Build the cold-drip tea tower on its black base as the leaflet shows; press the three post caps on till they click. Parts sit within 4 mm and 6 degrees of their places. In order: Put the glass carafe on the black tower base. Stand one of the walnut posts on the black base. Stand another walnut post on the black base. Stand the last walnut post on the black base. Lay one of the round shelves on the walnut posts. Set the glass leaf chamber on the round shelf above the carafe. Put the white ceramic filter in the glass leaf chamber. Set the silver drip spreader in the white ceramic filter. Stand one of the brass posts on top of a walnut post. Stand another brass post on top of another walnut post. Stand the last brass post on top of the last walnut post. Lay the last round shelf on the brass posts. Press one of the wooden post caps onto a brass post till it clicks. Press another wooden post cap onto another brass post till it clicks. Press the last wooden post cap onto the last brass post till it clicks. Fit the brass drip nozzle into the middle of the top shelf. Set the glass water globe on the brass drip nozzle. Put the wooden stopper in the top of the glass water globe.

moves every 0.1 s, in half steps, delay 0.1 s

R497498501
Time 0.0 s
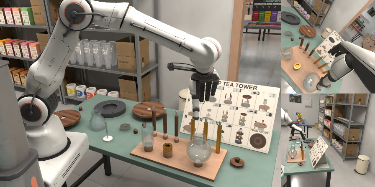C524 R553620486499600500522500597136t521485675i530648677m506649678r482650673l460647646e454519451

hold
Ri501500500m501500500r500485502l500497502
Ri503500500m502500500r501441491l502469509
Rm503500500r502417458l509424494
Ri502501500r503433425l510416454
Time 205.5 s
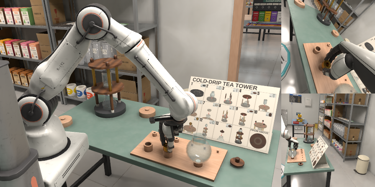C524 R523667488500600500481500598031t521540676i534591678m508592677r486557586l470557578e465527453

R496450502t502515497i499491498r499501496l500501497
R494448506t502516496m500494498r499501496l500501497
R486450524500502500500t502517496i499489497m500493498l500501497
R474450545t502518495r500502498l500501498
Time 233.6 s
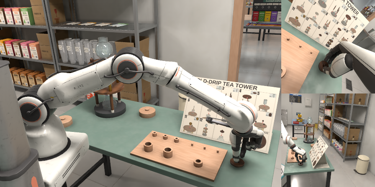C524 R595674473500600500555500583021t522546677i534588678m509587678r486557594l470556585e489561447

R497506501t500505500i500496500m500495500
Rt500505500i500496500m500495500
Rt500505500i500496500m500495500
Rt499500500i500496500m499500500
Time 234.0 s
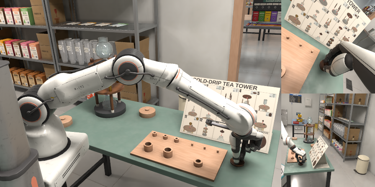C524 R595676473500600500555500583011t522551677i534583678m509582678r486557594l470556585e490563447

Rt500504499i500499500m500498499
Rt500510497i499498499m500496498r500500497l500500497
Rt501513496i499497498m500494497r500500496l501500496
Rt501511496r500500496
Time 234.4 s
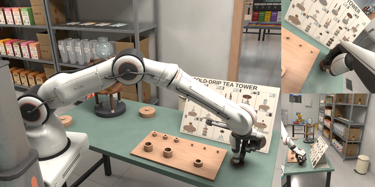C524 R595676473500600500555500583009t522552677i534583678m509581678r486557592l470556583e490563447

Ri499495499m499493498r500500496l501501496
R497496501t500511497i499494499r500500496
R495484504i499494498r500500496l501501497
R487472511m500494497r499501496l500501497
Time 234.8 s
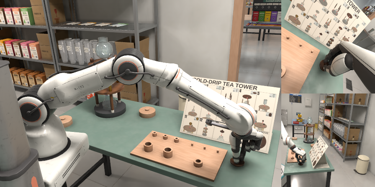C524 R595675473500600500555500583007t522552676i534582678m508580678r486557587l470557578e490562447

R472456525t500512496r499501496l500501497
R454446540r500501496l500501497
R442438552t500514496i499494498m500493497r500501497l500501497
R434436559t500515496i498493498r500502498
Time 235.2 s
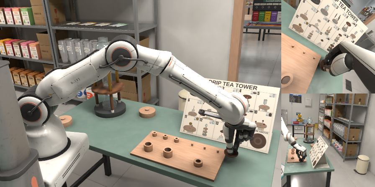C524 R587666480501600500555500583007t522553676i534582678m509580678r486558582l470558574e485552449

R432434562r499502498l500501498
R430436561t500514495
R432436562r499502499
R432436562
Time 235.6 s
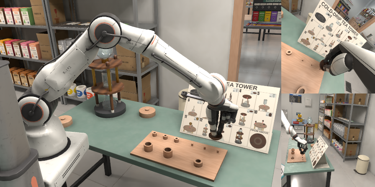C524 R573652493501600500556500583007t522553677i533583678m509580678r486560580l469559572e473535455

R433436560
R433436560
R432434562
R432434562
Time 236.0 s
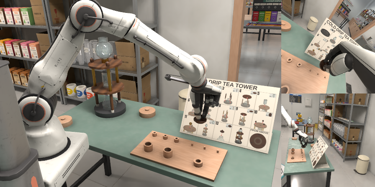C524 R558639506501600500555500583007t522553676i533582678m509580678r485561580l469559572e458523459

R433434560
R433434560
R433432560
R433432560
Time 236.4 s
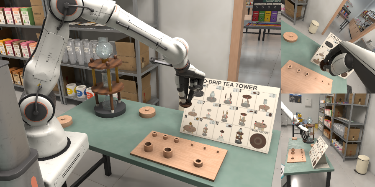C524 R544625519501600500555500583007t522553676i533582678m509580678r485561580l469559572e443514461

R433432560
R435430560
R435428560
R435430560
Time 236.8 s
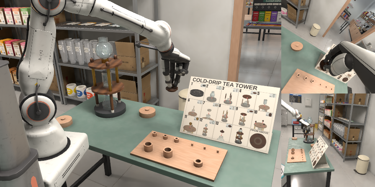C524 R530610532501600500555500583007t522553676i533582678m509580678r485561580l469559572e429509461

R435430560
R436430558
R436428558
R436432558
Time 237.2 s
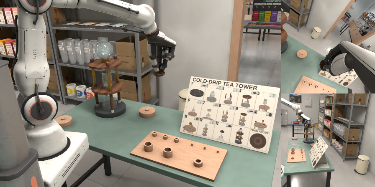C524 R516595545501600499555500583007t522553676i533582678m509580678r485561580l469559572e419507459

R434432559t499514495m500492496
R435434560
R435434560
R433436560
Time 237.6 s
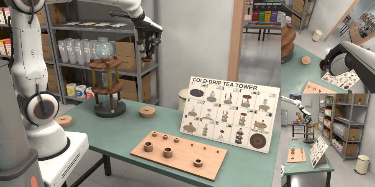C524 R502580558501600499555500583007t522553676i533582678m509580678r485561580l469559572e413506457

R432440562
R431442564
R428448565
R427452566502498501500
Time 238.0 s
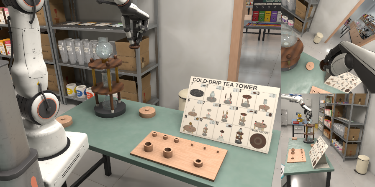C524 R487567572501600499555500583007t522553676i533582678m509580678r485561580l469559572e412506458

R424458567
R423462569
R421470570
R420476571
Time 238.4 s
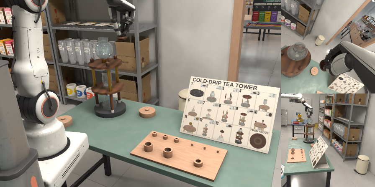C524 R470559587501600499555500584007t522553676i533582678m509580678r485561580l469559572e413507463

R419482573
R420486571
R424494567
R431502559t498514496
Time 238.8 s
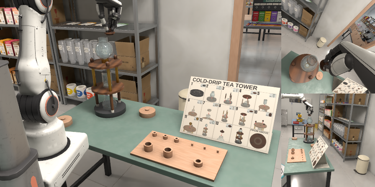C524 R453555603501600499555500583007t522553676i533582678m509580678r485561580l469559572e413509473

R450510543
R469512526
R488508509
hold
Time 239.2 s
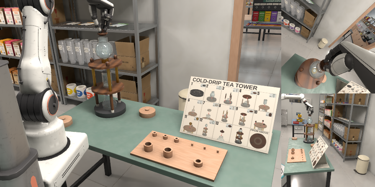C524 R443558612501600499555500584007t522553677i533582678m509580678r485561580l469559572e412511481

hold
hold
hold
hold
R501500494
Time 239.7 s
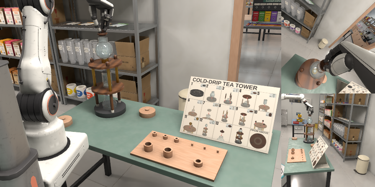C524 R443558612501600500555500584007t522553677i533582678m509580678r485561580l469559572e412511481

hold
R503498495
hold
hold
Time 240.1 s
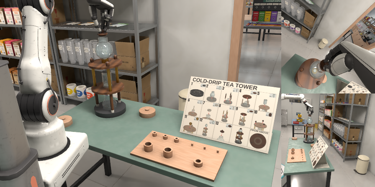C524 R443558612500600500555500584007t522553677i533582678m509580678r485561580l469559572e412511480

R498500496501500498500
R496504495
R498508496501500498500
R499510497
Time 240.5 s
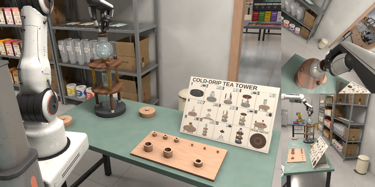C524 R443559611501600500555499584007t522553677i533582678m509580678r485561580l469559572e412511480

R499512497
R501510498
R502504497
hold
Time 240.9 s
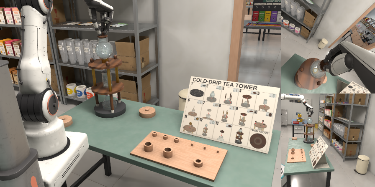C524 R443561612502600500555499584007t522553677i533582678m509580678r485561580l469559572e412511479

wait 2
Rt499507498i500496499m500496498
Rt501500500i500499500m500499500
Rt500499500i500501500m500501500
Rt500499500i499502500m500502500
Rt500498500i499502500m500503500
Rt500497500i500503500m500503500
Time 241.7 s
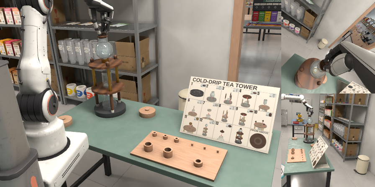C524 R443561611502600500555499584010t522551677i534584678m509581678r485561580l469559572e412511479

Rt499492500i500507500m500508500r500497504l501498505
Rt499491500i500506500m500506500r501496505l500498505
Rt499492500i500502500m500503500r500500507l501498508
Rr500499505l501499506
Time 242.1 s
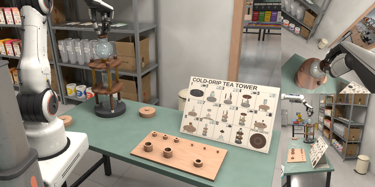C524 R443562611502600500555499584022t521545676i533590678m509589678r486558583l469557576e412511479

R499502497t500501500l500500504
R499506497t501503500i501499500r500500503l500500502
R499510497r500500503l501500502
R499514497i500499500r500500505l501499503
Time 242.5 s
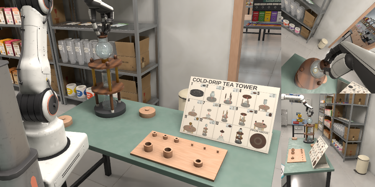C524 R443562611502600501555499584026t521542677i534590678m509589678r486557589l469557582e412510479

R501518498t501506499i499497499m499498499r500500502l501499501
R501520498t501508498i499496499m499496499r500500496l501500496
R499524497t501506498m500497499r500500496l501501496
R499524497t501504499r500500496l501501496
